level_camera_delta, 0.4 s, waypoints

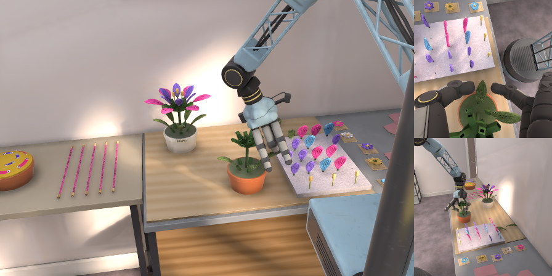R 202 692 1104, 45 89 -6, -10 -2 -99, 30, tips 0 -28 158, 30 123 159, 0 26 160, -30 124 157. Camera 864, -2 51 86, 100 3 0

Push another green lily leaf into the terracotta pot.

R539481514487525505501t500499500i500502498m500500500r500500500
